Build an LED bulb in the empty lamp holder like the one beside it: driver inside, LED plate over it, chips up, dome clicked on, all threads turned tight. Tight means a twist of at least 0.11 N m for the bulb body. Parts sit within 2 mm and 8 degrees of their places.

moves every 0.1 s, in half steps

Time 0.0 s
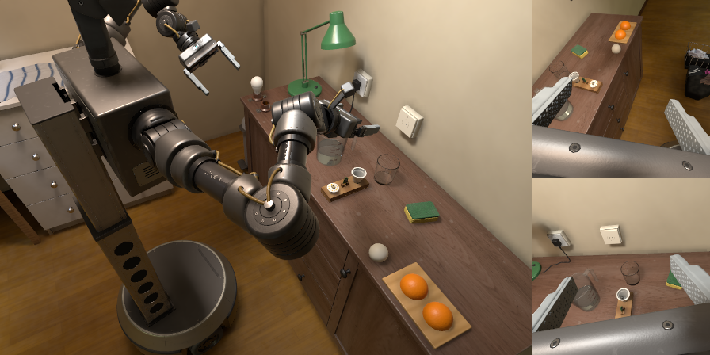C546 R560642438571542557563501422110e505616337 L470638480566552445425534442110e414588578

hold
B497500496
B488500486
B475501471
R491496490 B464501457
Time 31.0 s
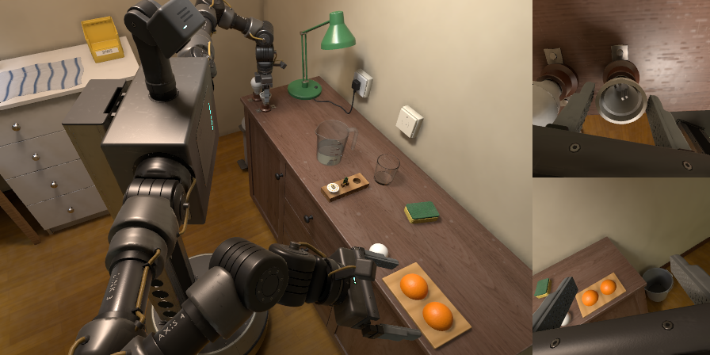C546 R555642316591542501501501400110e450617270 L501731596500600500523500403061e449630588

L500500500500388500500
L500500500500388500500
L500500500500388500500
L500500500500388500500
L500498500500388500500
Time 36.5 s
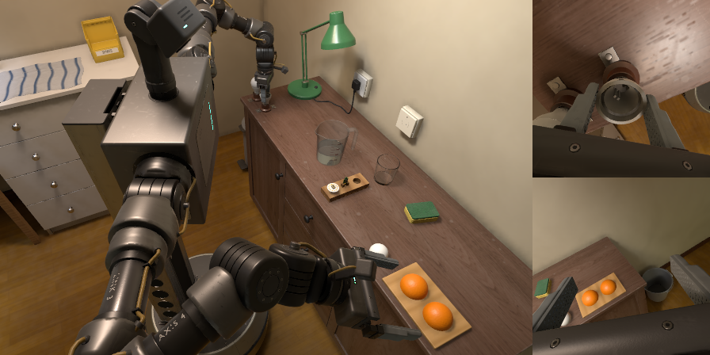C546 R555642315591542501501501400110e450617270 L501731596500600500461500408053e450630588

L498500499500616500500
L498500499500618500500
L498500499500610500500
L499500497500574500500
L499500497500536500500
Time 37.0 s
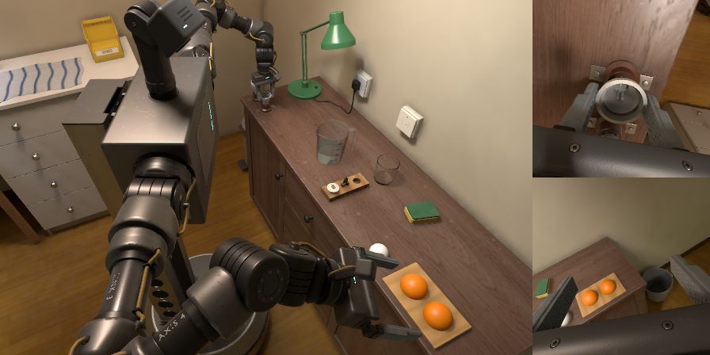C546 R555642316591542501501501400110e450617270 L501731596501600500407501463053e450629587

hold
hold
hold
L498500499500502500512
hold
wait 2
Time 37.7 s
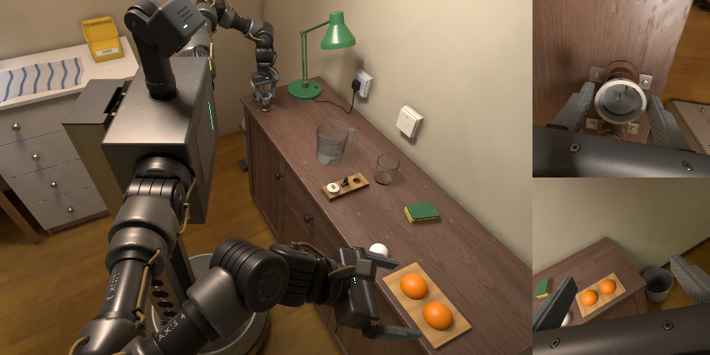C546 R555642315591542501501501400110e450617270 L501731596500600500406500465065e450629587

hold
hold
L500488500
L500466500
L510446491500496496496e477482499
L527436476501490487500
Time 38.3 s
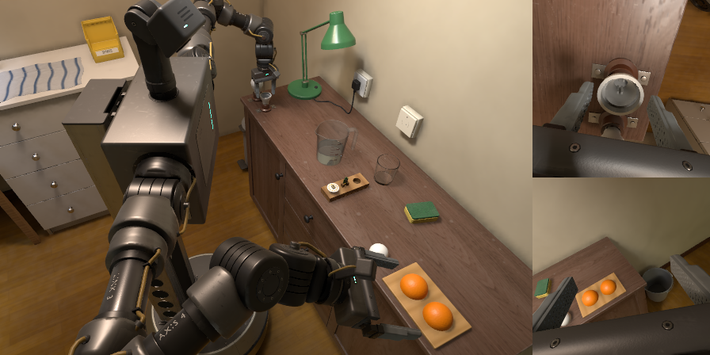C546 R555642316591542501501501400110e450616270 L502726596501600500406501465065e448626587

L542442459502482479493
L553454448502478473496
L560464442502476468494
L560466440501476466500
L562464441499476465496
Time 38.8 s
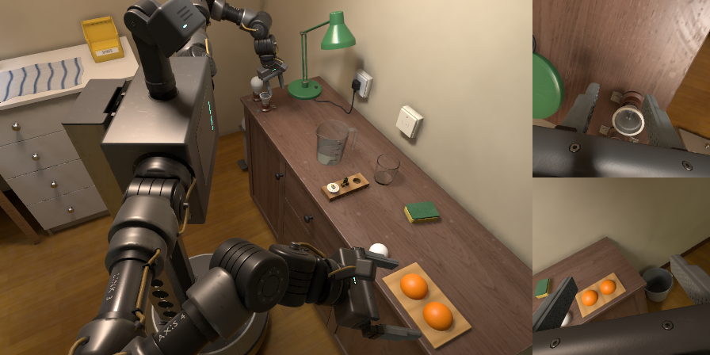C546 R555642315591542501501501400110e450616270 L515714583524597504417523449052e442622587

L560464442498476467500
L560464440496476466495
L561464438494476465500
L563462439494478467496
L564460435492478467500
